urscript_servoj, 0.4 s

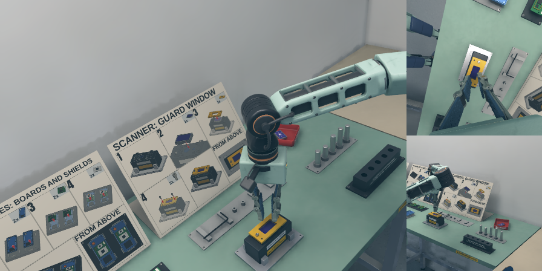R joints 48 64 90 110 114 -81 -68, 476 71 126, 1 0 -100, 78 63 1, 20. Torso joints 364. Camera 27 461 793, 71 -41 -57, -59 -79 -16
servoj([0.8299, 1.1247, 1.5699, 1.9185, 1.9836, -1.4197, -1.1950])
rq_move(218)
set_torso([0.364])

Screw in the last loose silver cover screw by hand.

servoj([0.8702, 1.2447, 1.6540, 1.9250, 1.8939, -1.5337, -2.1247])
set_torso([0.363])
